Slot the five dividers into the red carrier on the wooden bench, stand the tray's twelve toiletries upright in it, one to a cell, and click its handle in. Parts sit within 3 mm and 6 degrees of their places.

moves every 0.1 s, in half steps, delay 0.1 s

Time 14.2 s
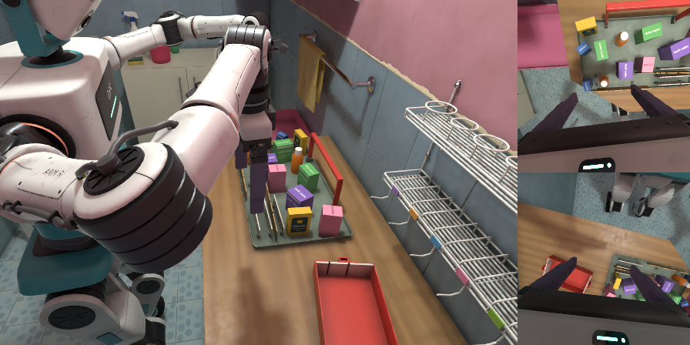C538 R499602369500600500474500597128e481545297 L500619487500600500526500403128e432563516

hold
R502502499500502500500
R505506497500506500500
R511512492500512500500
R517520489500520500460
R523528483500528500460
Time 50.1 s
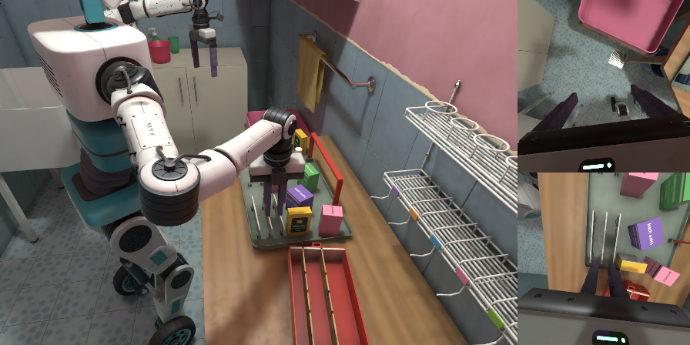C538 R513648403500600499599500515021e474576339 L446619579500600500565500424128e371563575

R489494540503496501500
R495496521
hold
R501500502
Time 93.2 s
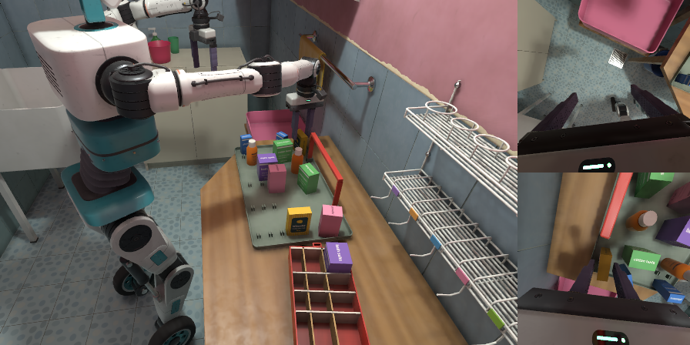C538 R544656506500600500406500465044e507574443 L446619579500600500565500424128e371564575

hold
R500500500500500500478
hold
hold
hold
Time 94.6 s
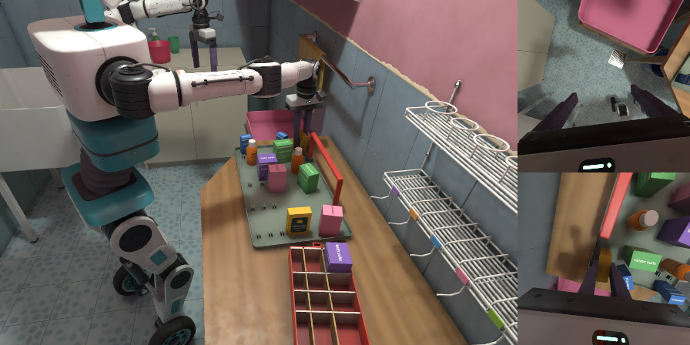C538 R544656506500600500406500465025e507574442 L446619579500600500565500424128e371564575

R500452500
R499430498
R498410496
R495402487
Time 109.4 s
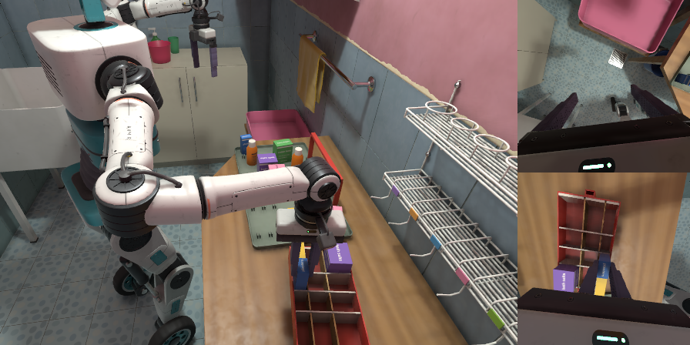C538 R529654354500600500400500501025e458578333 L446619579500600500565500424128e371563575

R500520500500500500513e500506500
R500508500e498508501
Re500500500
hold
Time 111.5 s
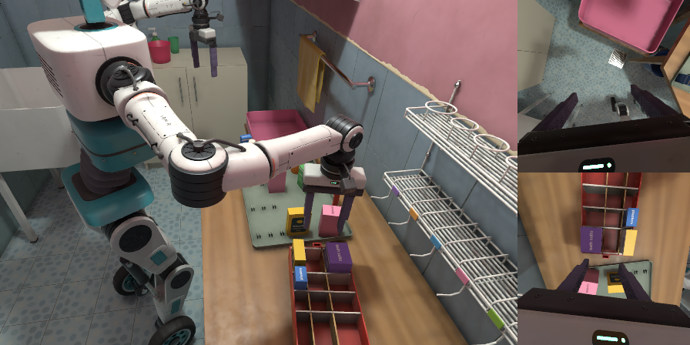C538 R547645388500600499401500511071e487572348 L446619579500600500565500424128e371564575

R537502564502506499500
R526502549
R518500534
R508500516
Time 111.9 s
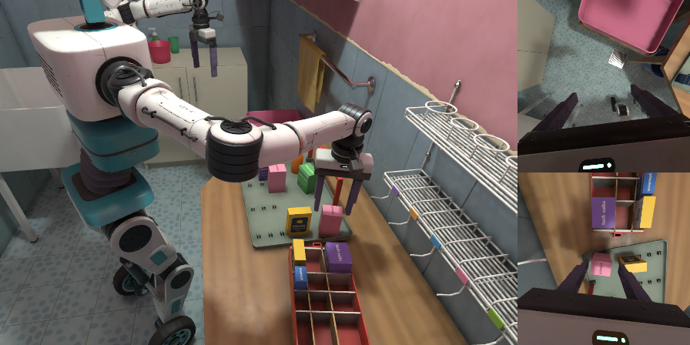C538 R554646401499600500401499515071e496570356 L446619579500600500565500424128e371564575

R503500505
hold
R500500500500502500500
hold
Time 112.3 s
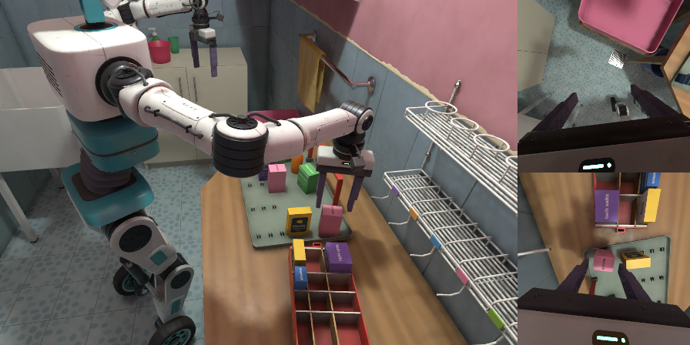C538 R555646402500600500401500515071e496569357 L446619579500600500565500424128e371564575

hold
R500508500
R500518500
R500530500
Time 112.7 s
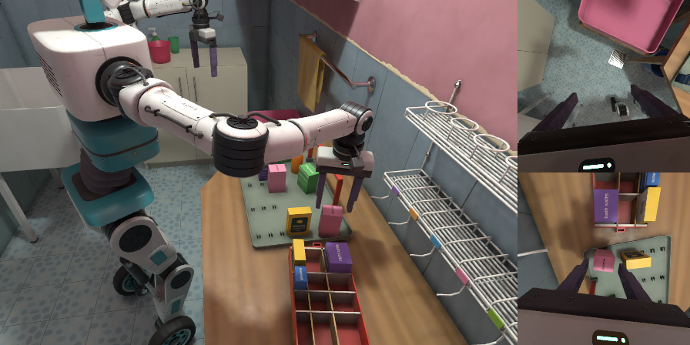C538 R555648402500600500401500516071e496570357 L446619579500600500565500424128e371564575

R501538502
R501534502
R500522500
R500510500
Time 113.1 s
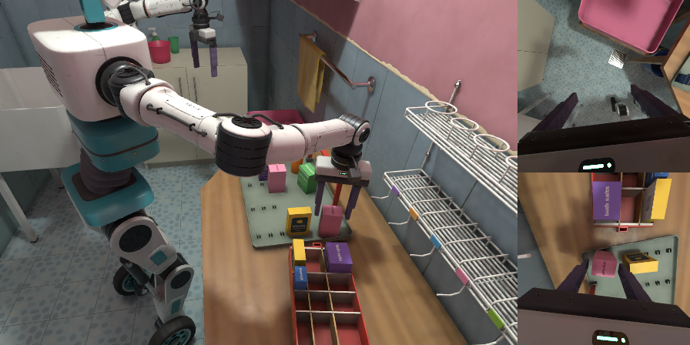C538 R555655402500600500401500516071e497570358 L446619579500600500565500424128e371564575

hold
hold
R500500500500500500477
hold
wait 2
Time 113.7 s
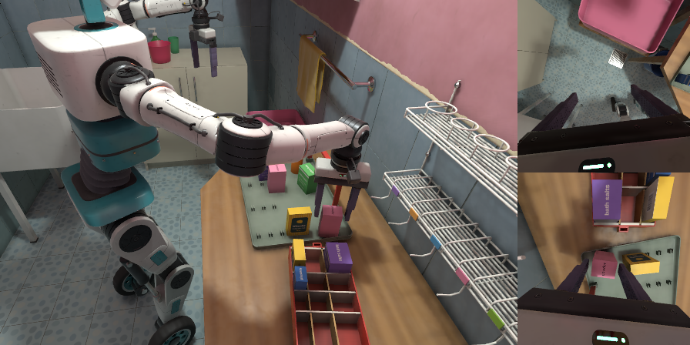C538 R555655402500600500401500516056e497570358 L446619579500600500565500424128e371564575

hold
hold
R500500500500500500495
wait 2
R500492500
R500480500
R500460500
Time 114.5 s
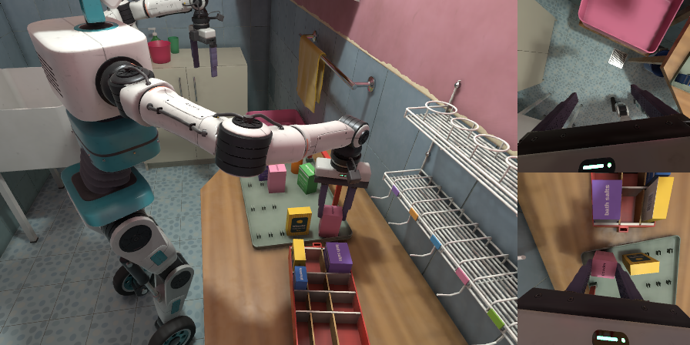C538 R555654402500600500401500516052e497570358 L446619579500600500565500424128e371564575

R498442496
R499428480500498500500
R500426457500496500500
R498438433500494500500
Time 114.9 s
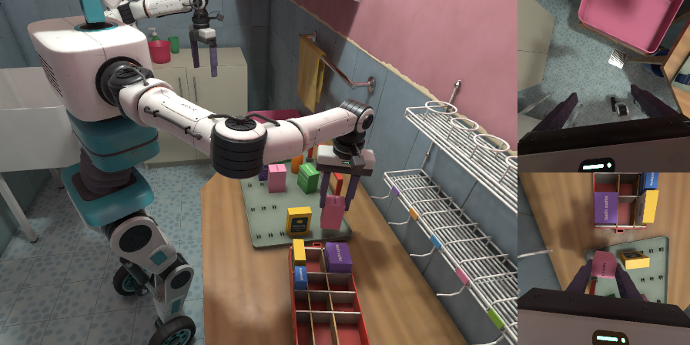C538 R555641399500600500401500514052e494570354 L446619579500600500565500424128e371564575

R497454413500494500500
R497468404500492500500
R497478400498492501500
R497488400498492501500e469518476 Le501500502
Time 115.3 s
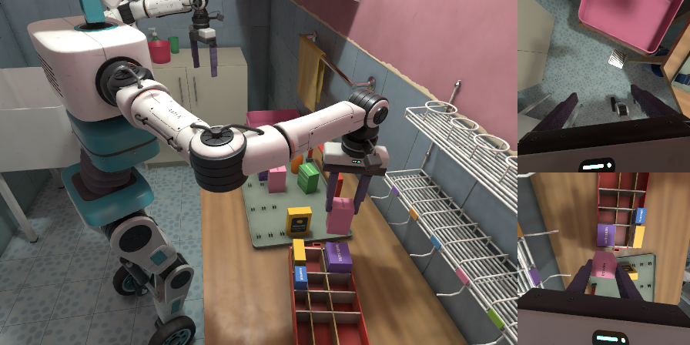C538 R554631380500600501400500509052e486571347 L446619579500600500565500424128e371564575

R496494403500492500500
R497500413499492498500
R496506425497494499500
R498512449498496501500
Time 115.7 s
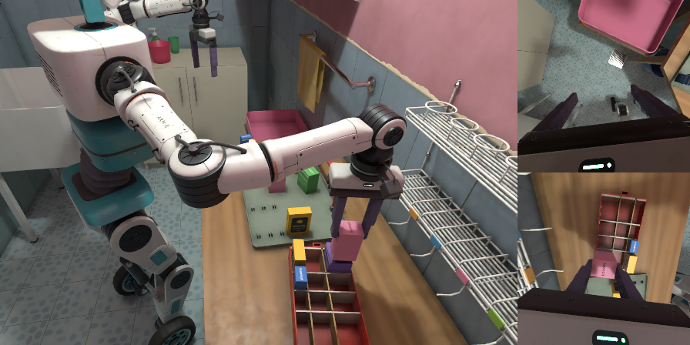C538 R553631360500600501400500503052e480574343 L446619579500600500565500424128e371564575

R500514470
R500510487
R500504496499500498500
hold
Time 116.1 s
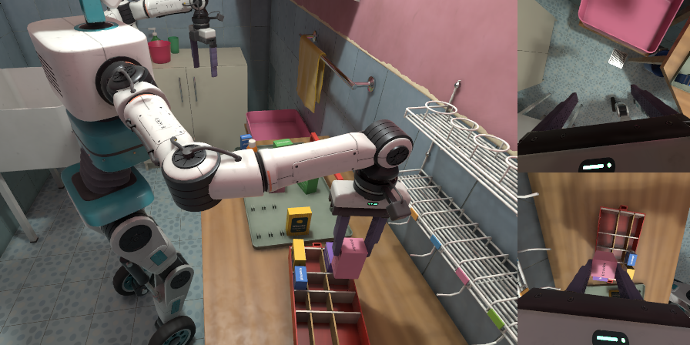C538 R553633354500600500400500502052e479574342 L446619579500600500565500424128e371564575

hold
hold
R501506502
R503516501498500501500
R502534499
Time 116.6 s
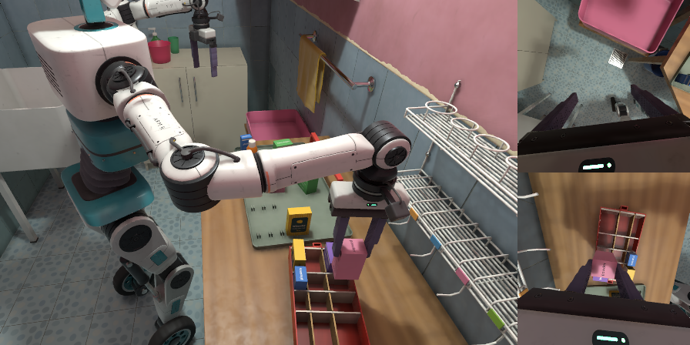C538 R553634354500600500400500502052e480574342 L446619579500600500565500424128e371564575

R500548500
R498560501
R500564500
R500556500
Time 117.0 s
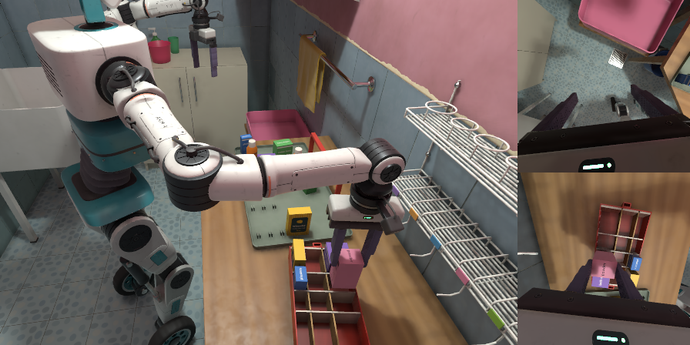C538 R553646354499600499400499502052e480574343 L446619579500600500565500424128e371564575

R500544500e504504503
R500530500e501508502
R500520500502500499513
hold
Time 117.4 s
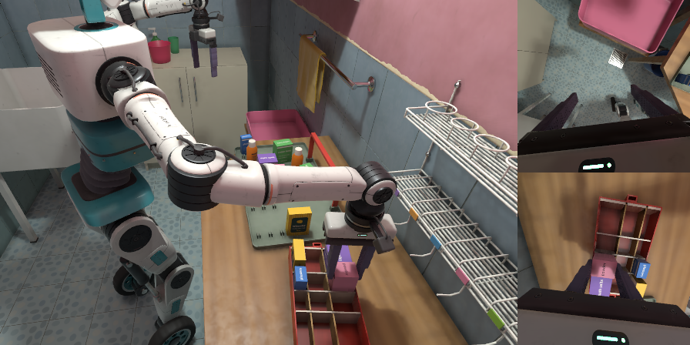C538 R553654355500600500400500502052e480575343 L446619579500600500565500424128e371564575

hold
R500502500
hold
R500500500
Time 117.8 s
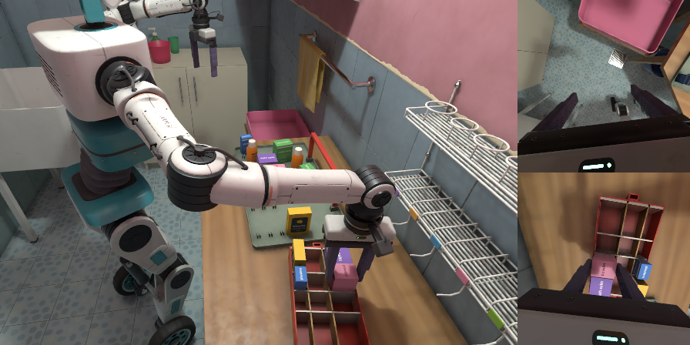C538 R553655354500600500400500502065e480575343 L446619579500600500565500424128e371564575

hold
hold
R500490500
R499478503
R498462510
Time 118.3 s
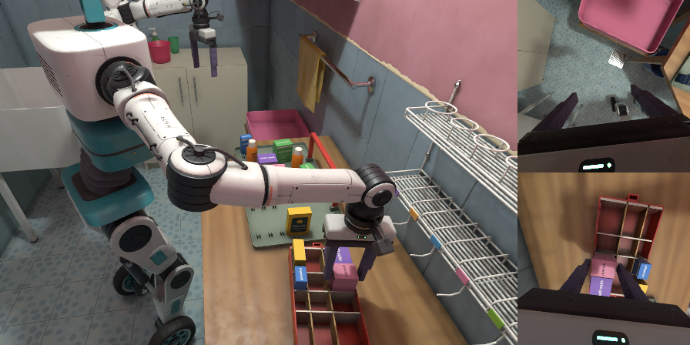C538 R553653355500600500400500502065e480575343 L446619579500600500565500424128e371564575

R496452522498498501516
R489460556498496501500
R484476585500494500500
R481488601500492500500
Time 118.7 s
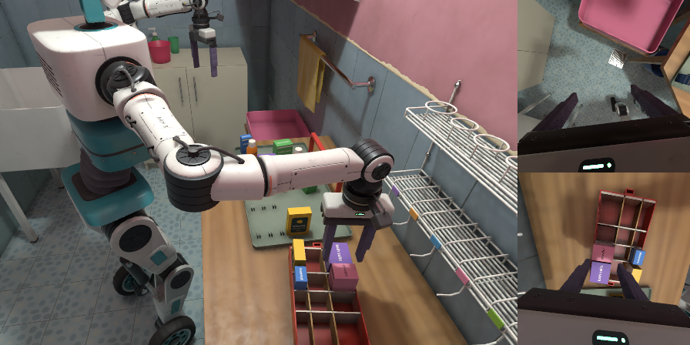C538 R551645366500600499400500499080e480574343 L446619579500600500565500424128e371564575

R478494604501492502500
R479498606501494502500
R479498606503494501500
R479496606503492501500
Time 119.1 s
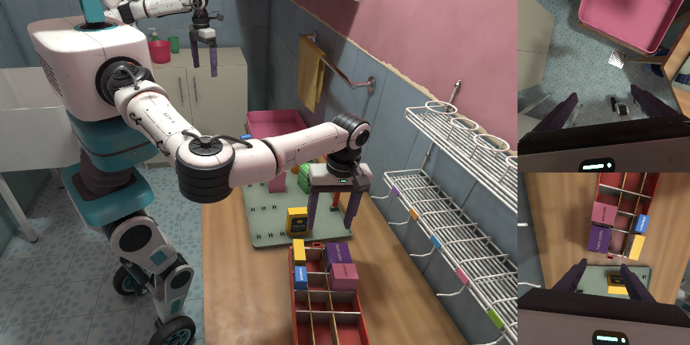C538 R547644389500600499400500494081e485572346 L446619579500600500565500424128e371564575

R480496603500492500500
R480498603500492500500
R479498606503492501500
R479498606503492501500e545482551
